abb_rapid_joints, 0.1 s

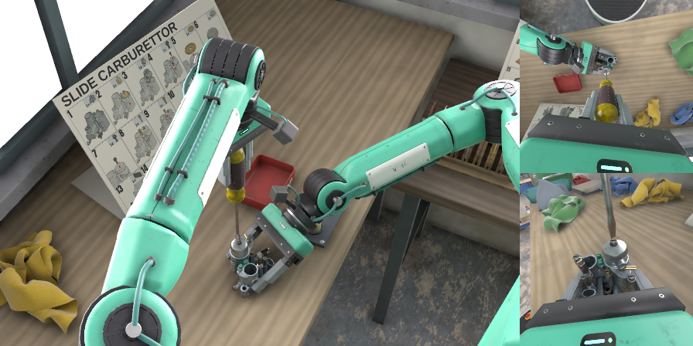R joints 73 52 -92 113 -80 21 -28, 561 -60 20, 26 85 -47, 96 -29 -1, 75. L joints 113 6 -87 75 109 -101 -117, 581 -65 284, 2 0 -100, 15 99 1, 31. Torso joints 504. Base. Camera 139 433 1053, 40 -51 -76, -79 -61 -1
T_ROB_R: MoveAbsJ [72.8,51.6,-91.5,113.3,-80.3,20.5,-28.5], vmax, fine, tool0;
T_ROB_R: g_MoveTo 75.0;
T_ROB_L: MoveAbsJ [112.5,6.3,-86.6,75.3,109.0,-100.5,-117.1], vmax, fine, tool0;
T_ROB_L: g_MoveTo 30.7;
Set_torso [504.0];
Set_base [0.0,0.0,0.0];

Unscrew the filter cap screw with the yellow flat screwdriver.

T_ROB_R: MoveAbsJ [73.0,51.7,-91.6,113.4,-80.7,20.5,-28.2], vmax, fine, tool0;
T_ROB_R: g_MoveTo 65.4;
T_ROB_L: MoveAbsJ [110.8,6.5,-84.2,75.4,107.7,-101.7,-142.5], vmax, fine, tool0;
T_ROB_L: g_MoveTo 0.0;
Set_base [-0.1,0.2,0.0];
